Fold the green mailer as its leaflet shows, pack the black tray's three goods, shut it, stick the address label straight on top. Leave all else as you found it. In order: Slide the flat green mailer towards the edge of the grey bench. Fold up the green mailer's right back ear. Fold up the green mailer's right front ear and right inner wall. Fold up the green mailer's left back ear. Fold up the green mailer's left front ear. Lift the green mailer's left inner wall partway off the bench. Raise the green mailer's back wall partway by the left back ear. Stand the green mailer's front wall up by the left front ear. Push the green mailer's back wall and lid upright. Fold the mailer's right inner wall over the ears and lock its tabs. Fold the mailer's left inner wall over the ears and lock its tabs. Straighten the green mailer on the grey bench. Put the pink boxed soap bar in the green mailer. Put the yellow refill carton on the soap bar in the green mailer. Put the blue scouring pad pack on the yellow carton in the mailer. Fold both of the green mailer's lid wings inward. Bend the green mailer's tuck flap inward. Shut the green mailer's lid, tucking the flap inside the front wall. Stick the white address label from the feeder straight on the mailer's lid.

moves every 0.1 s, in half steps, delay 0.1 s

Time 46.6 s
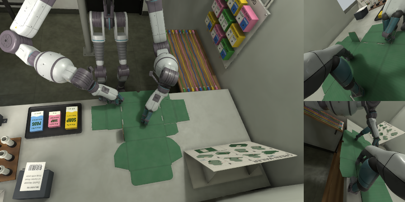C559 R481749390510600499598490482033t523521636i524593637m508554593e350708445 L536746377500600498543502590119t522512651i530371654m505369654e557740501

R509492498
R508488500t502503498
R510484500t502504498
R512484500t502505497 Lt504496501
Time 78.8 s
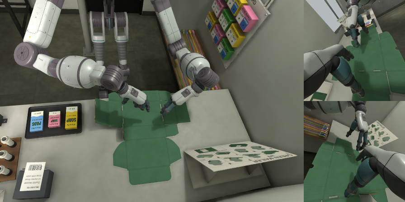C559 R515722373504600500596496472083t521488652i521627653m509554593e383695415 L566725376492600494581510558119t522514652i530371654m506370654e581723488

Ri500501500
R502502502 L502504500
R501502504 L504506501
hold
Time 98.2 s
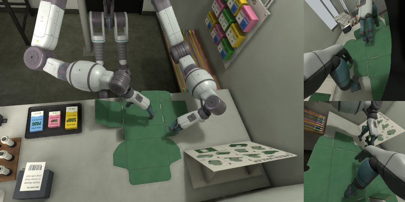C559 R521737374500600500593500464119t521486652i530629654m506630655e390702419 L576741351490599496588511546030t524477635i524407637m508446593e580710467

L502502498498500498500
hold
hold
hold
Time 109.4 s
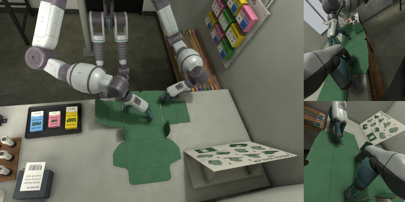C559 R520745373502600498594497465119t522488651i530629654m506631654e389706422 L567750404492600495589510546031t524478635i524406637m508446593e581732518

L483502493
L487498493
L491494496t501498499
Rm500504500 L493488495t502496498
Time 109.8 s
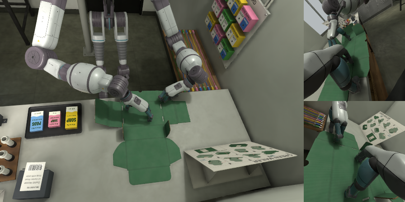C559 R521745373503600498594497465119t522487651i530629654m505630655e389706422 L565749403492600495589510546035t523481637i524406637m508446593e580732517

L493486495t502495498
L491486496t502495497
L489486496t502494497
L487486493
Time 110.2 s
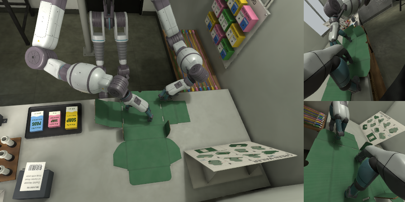C559 R521745373503600498594497465119t521488651i530629654m505630655e389706422 L564745403492600495589510545034t524480637i524406637m508446593e581732517

Rm500504500 L485486495t502494497
L483486495t501494496
Rt504503501 L481484494t501494496
Rm501504500 L477484492t501494497e488506488
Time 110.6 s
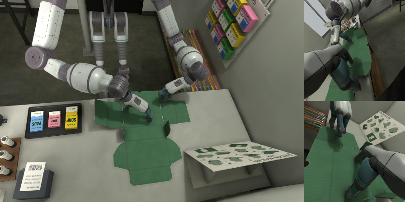C559 R521745373502600498594497465119t520488651i530629654m505630654e389706422 L563741403492600495589509545032t525478635i524406637m508446593e582731515

Rt505503501 L471482490t500495498
Rm501505500 L463482491
L459486490t499497500
Rt505503501 L453498489t498498501
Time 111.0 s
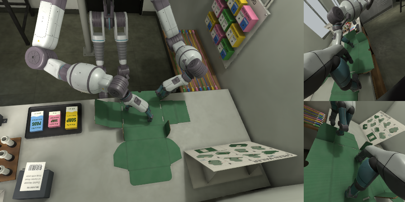C559 R520745373502600498594497465119t521488651i530629654m506631654e389706422 L557735402492600495589509545028t526474632i524406637m508446593e581731512

L449510488t498500502
L447524488
Rm500503501 L450534486t498503504e465522500
L452544487t497506505e463522503
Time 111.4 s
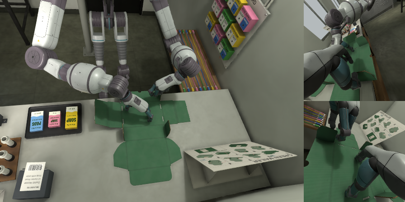C559 R520745373502600498594498465119t521489651i530629654m506631654e389706422 L546734401493600495589509546023t526470630i524406637m508446593e577732510

L455538490t498506505e468518506
Rm500503501 L459532492t498504503e473514505
L464538495
L475540493t500501501
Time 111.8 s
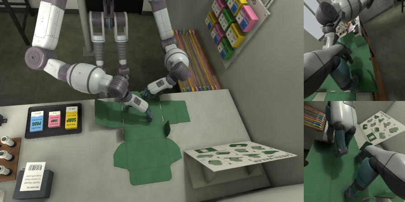C559 R520745373502600498594497465119t521488651i530629654m506630654e389706422 L536742400492600495588509546032t522478636i524406637m508446593e571737510

L485536493
L495526495t502500500
Lt501499499
L516486501t502499499
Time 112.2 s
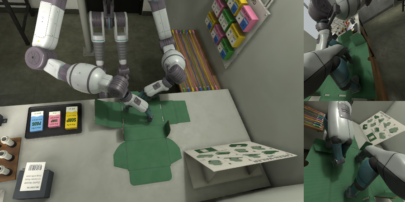C559 R520745373502600498594497465119t521488651i530629654m506630654e389706422 L533747399492600495588510546032t522479636i524406637m508446593e568738512

L536454503
L557442503e531480488
L566452506e532480492
L562448506t500499499e535478488
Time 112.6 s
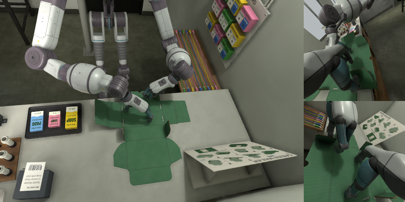C559 R520745373502600498594497465119t521488651i530629654m506630654e389706422 L542738400492599494588510546031t524478636i524406637m508446593e572736510

L551436501502502502500t499501501i499499502e535476478
L541446485498508510500t498503506i498496507e522480470
L539472467492514519500
L537488456491518527500t498502504e515482466
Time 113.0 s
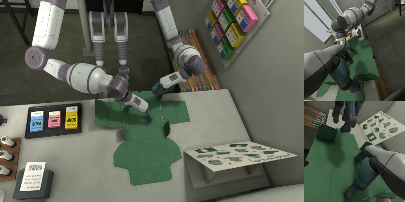C559 R520745373502600498594497465119t521488651i530629654m506630654e389706422 L552726399486599493590515542035t523480639i523403642m508446593e579731507

L537488454490518529500e530472469
Rm499504501 L549496458492514523500t500501501e530472471
L560510463495510517500t501501501
Rm499504500 L573524469496506509500
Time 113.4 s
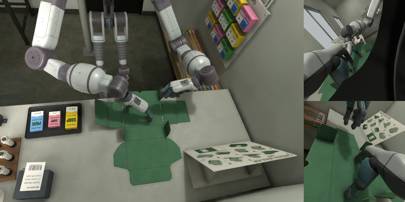C559 R520745373502600498594497465119t521488651i530629654m506630655e389706422 L560724391467594489589534529037t522481642i523402644m508446593e584726500

L584536473
L592542477
L592542479
L592542477
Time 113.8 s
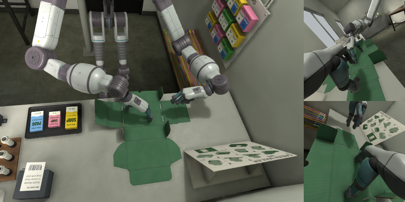C559 R520745373502600498594497465119t521488651i530629654m506630654e389706422 L578730386464592488588538527037t523482642i523402644m508446593e588721495

L590542476
L562528483
L526514493
hold
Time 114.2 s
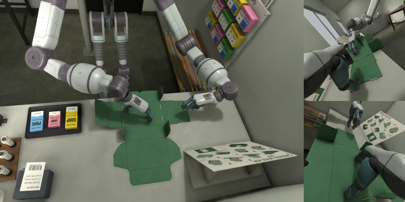C559 R521745373502600498594497465119t521488651i530629654m506630654e389706422 L593737382464592488588538527037t523482642i523402644m508446593e593714489

Rm500504501
hold
hold
L503506496
L503508494
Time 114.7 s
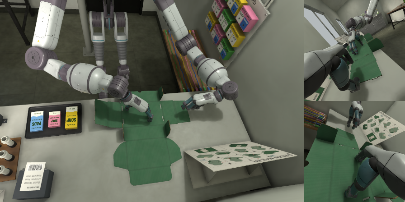C559 R520745373502600498594497465119t521488651i530629654m506630654e389706422 L593737382465593488589537527037t523482642i523402644m508446593e593714490

L503508494
hold
hold
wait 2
L501526496
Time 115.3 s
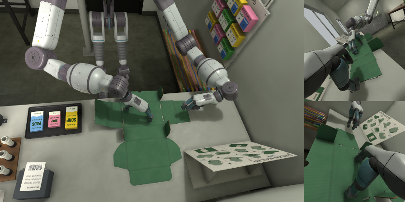C559 R520745373502600498594497465119t521488651i530629654m506630655e389706422 L593737382465593488589537527037t523482642i523402644m508446593e593714489

L497546495
L496550497
L499540496
L501526496
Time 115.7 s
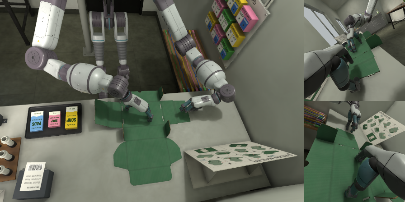C559 R520745373502600498594497465119t521488651i530629654m506630655e389706422 L592744382465593488589537527037t523482642i523402644m508446593e592716490

hold
hold
Lt500503501
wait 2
Lt500504502
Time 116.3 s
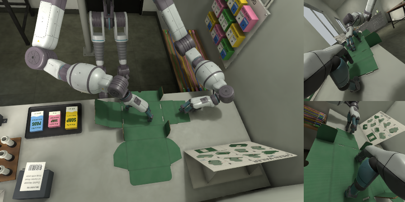C559 R520745373502600498594497465119t521488651i530629654m506631655e389706422 L592746382466593488589536527035t522480642i523402644m508446593e591716490

hold
Rm500503500 Lt501505502
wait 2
L492508499502498502500t501506501
L484506499
L480506498t501505501
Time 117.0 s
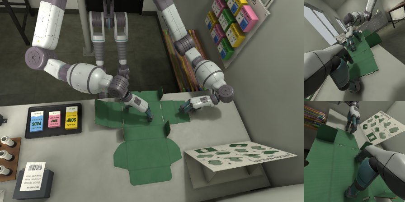C559 R520745373502600498594497465119t521488651i530629654m506631654e389706422 L591745382466593488589536528038t522482642i523402644m508446593e591716490

L482506497
L489502496t501502501
L495496495t502500501
Rm500503501 L497492495t502498500
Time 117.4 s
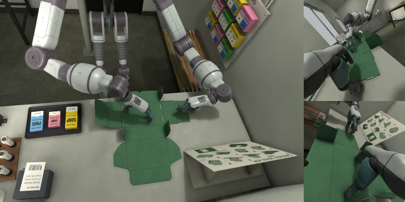C559 R520745373502600498594498465119t521488651i530629654m506631654e389706422 L588744382466593488589536528042t522487644i523402644m508446593e590718491

L496488497t502496499
L494486497t502495499
L493484497t502494498
L491484496t502493498
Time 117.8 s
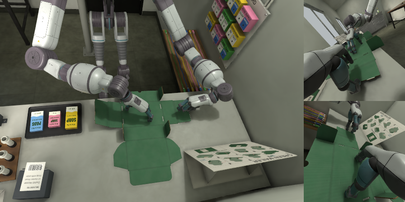C559 R521745373502600498594497465119t521488651i530629654m506630654e389706422 L588741382466593488589536528043t522487644i523402644m508446593e590717491

L489484496t502492497
L485484495
L481482494t502492497
L475482493
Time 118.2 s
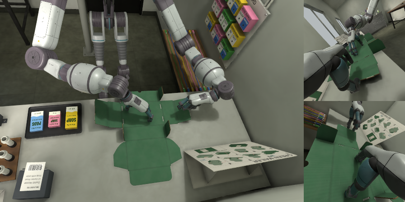C559 R521745373502600498594497465119t521488651i530629654m506630654e389706422 L587736382466593488589536528039t522484643i523402644m508446593e591717491

L469482492t502493498
L461482491
Rm501504501 L463482491
L497490495t501498500
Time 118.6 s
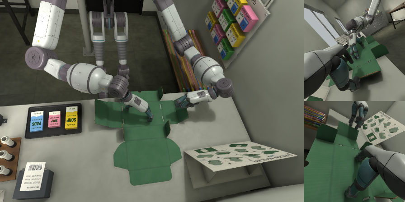C559 R520745373502600498594497465119t521488651i530629654m506630654e389706422 L581730381466593488589536528034t523479641i523402644m508446593e590717490

L536500501t501499500
L558526505499498504500t501500501
L556558504t500501501
Rm499503501 L534578502t499503501
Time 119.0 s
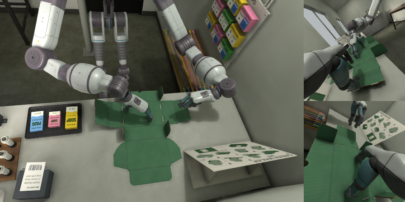C559 R520745373502600498594497465119t522488651i530629654m506631655e389706422 L588732382465593488588537529034t524478641i523402644m508446593e592716490

L511574496t499503501
L477546492
L455510491
L453470491
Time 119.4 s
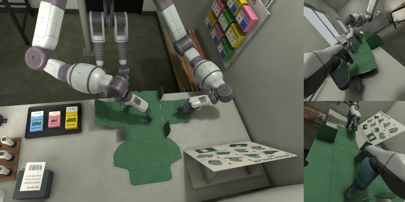C559 R521745373502600498594497465119t522488651i530629654m506630655e389706422 L587744381464593488588538529037t523481643i523402644m508446593e590718491

Rm500504500 L461442493
L463426491
L457426492t499500500e491500484
L447428490
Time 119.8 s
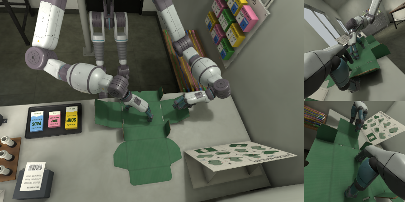C559 R520745373502600498594497465119t521488651i530629654m506630655e389706422 L578730380465593488588537529038t523482643i523402644m508446593e589719491

L439436488
L437450486
L441462487t500499499
L467470492
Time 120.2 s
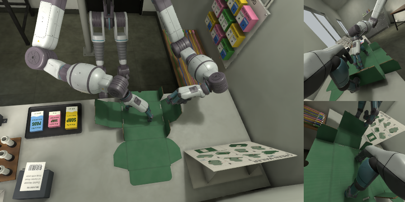C559 R520745373502600498594497465119t521488651i530629654m506630655e389706422 L564717379465593488588537529038t522483643i523402644m508446593e586719487

L497472495t500498499
L522466500
Rm499504500 L531462496502502500500i501502497e543462498
L518488469504506489500t501500500i502505491e541450475
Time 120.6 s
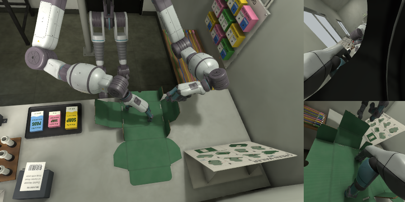C559 R520745373502600498594497465119t522488651i530629654m506631654e389706422 L564709378465593488588537529036t522481642i523402644m508446593e586718485

L499522439507508475500i502508492
Rm500504500 L482542421510510471500i502509495
L483542417508510471500t500499499i500499500
L489548420507510473500t501491495i501504499m500500498
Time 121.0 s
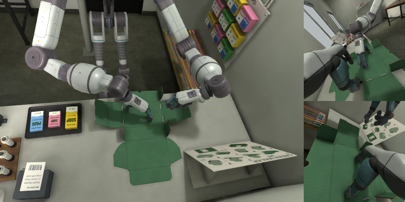C559 R520745373502600498594497465119t522488651i530629654m506631654e389706422 L564713366481598495595520524032t523481642i525412635m508446593e590707474

L494556422504508476500t500498497i500502500m500500499
L497562420502506480500t501497493i500505500m500500501
Rm500503501 L498560424501506482500t501497495i500503500m500500501
L499538453500504488500t501492496
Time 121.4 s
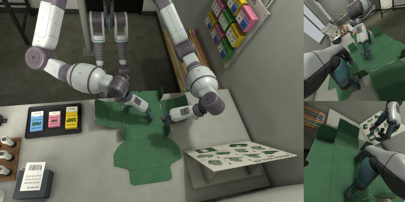C559 R521745373502600498594498465119t522488651i530629654m506631654e389706422 L563725351496600500598504518026t524476636i525414635m508446593e584699459

L501514482t500496500i500503499
Lt501491497i502511496m500500497
Rm499503501 L502504498t500499499i500500501m500499500
Lt500500499i500499501m500500501
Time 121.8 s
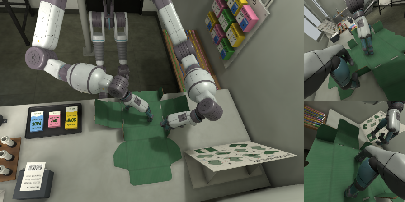C559 R521745373502600498594497465119t522488651i530629654m506631654e389706422 L563727347500600500598500517013t524468633i527422633m509446591e582696454

Lt500500501i499494502
Lt500499501
hold
hold
hold
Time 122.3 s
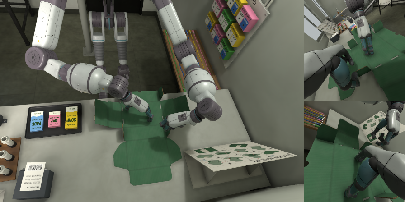C559 R521745373502600498594497465119t522488651i530629654m506630654e389706422 L563727347500600499598500517016t524467633i526416635m508446593e582696454

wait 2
Rm500503501 L503520496t500497500i500503500
L501534496t500495500i501505500
L501540496
L501538494i501505500
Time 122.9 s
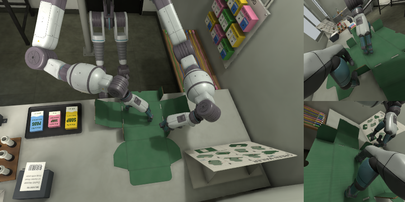C559 R521745373502600498594497465119t522488651i530629654m506630654e389706422 L562732347500600499598500517011t524464633i526420635m508446593e581697454

L501538494i500505500
L501538496t500499500i500505500
L500524498t500498500i500505500
Lt500497500i501505500
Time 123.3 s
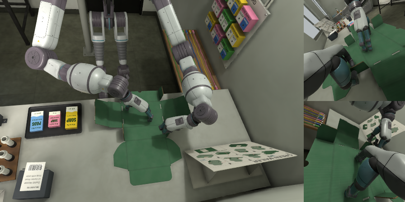C559 R521745373502600498594497465119t522488651i530629654m506630655e389706422 L562738346500600500598500517006t524462634i527425635m509446593e580699455

L503504496t500496500i501505500
Lt500496500i501505500
Lt500496500i500505500
Lt500496499i500504500
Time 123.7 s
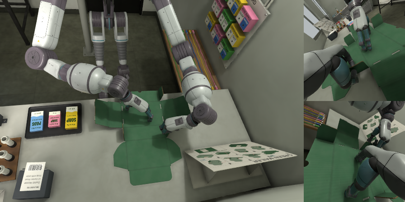C559 R521745373502600498594497465119t522488651i530629654m506630655e389706422 L562739346500600499598500517000t524458634i528432635m509446593e580699455

Lt500495500
L502502498t500499500
L499496506496500499500t500498498i500503498m500500499
L497492516490500498500t501495496i502507496m500501496
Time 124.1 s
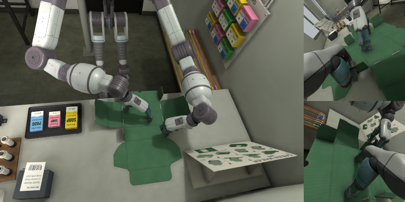C559 R521745373502600498594497465119t522488651i530629654m506630655e389706422 L562738347500600499598500517000t524455634i528434636m509446593e580699455

L498488524488500498500t501491495i502509494
L498486532486500499500m500500496
L498488540482500499500t501491496i501509495m500500496
L497490546480500498500m500500496
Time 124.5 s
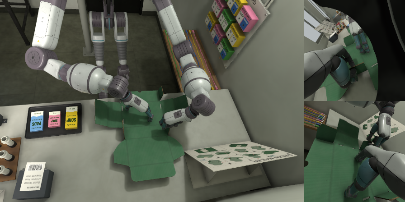C559 R521745373502600498594497465119t522488651i530629654m507630655e389706422 L561735352502599488598500518000t524454633i528435635m509446588e583705464

L497496550480500498500m500500496
L495506550482502499500m500500496
Rm498503500 L495514548482502499500
Rm497503500 L495520546480500498500t502492496i502510494m500500496
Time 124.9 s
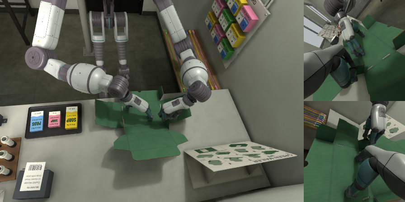C559 R521745373502600498594497466119t522488651i530629654m507631655e389706422 L559734362504596473599501517000t523453633i528435635m509446583e589712479

L498528544482500497500
L496534540482500497500
L500536531484500499500m500498498
L500534520488500500500
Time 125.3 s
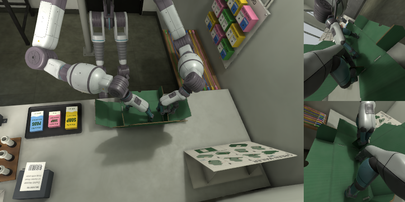C559 R521745373502600498594498466119t522489651i530629654m506631654e389706422 L558738371506591459599501517000t524453632i528435635m509446580e591719496

L504512499500500500500
Rm497502501 L507492475514500501500
L509480455522500502500
L508482449524500504500t502494498i502507496
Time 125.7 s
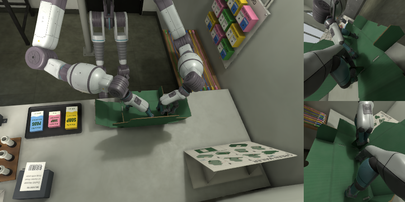C559 R521745374502600498594498466119t521489651i530629654m506631654e389706422 L558737370506592462599501517000t523453632i528435635m509444579e591720498

Rm498501501 L509486451520500504500t501498500i500503499
L511492453514500501500t501500500i500499500
L507498463t500501500
L504500470i500499500
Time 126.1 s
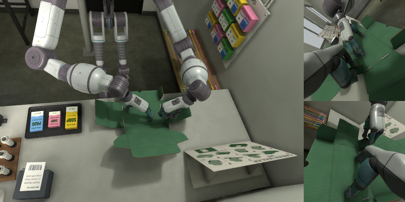C559 R521745373502600498594497466119t522488651i530629654m506631654e389706422 L560734361504596474599501517000t523454633i528434636m509444579e589713481

L504502478t500501499i499499500
L504502491t500503499i499497500
Rm497501501 L498506530t501508501i499490500m500501504
L492508574t501511502i499488500m500502508
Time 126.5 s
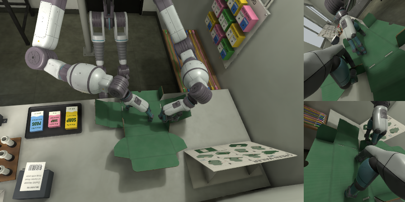C559 R521745373502600498594497466119t522488651i530629654m506631654e389706422 L560733358504596474599501517000t523457632i527431636m509444579e589711477

L490510598498500500500t501512502i499487500m500502509e521534595
L489510600492500500500m500500509
L487512599486500499500t500503499
L487514599482500499500t500497499i500501499m500499505
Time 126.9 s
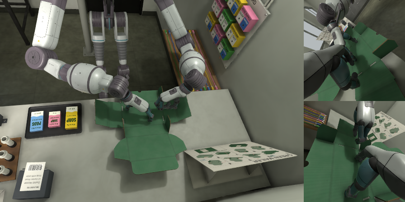C559 R521745374502600498594497466119t522488651i530629654m506630654e389706422 L557735379505595469599500517017t524469634i526417636m509446590e593717496

L487516599482500499500t500497499i500503499m500500502e512522630
L489516600488500500500t500495498i500506498m500500498e507514625
L488516597494502501500t500498500i499500500m500500501e505504613
L490516588t500498500i500502500m499500500e504498596
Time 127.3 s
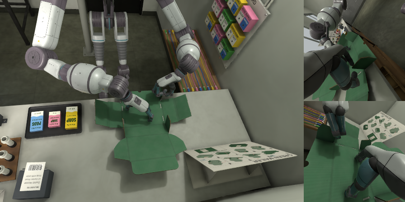C559 R521745374502600498594497466119t522488651i530629654m506631654e389706422 L554737401507590458598501517012t524465632i526421634m509446591e596722524

L494514554502500500500t500500501i500497501m500500502
hold
Rm498501501 L503504494
Lt500501500
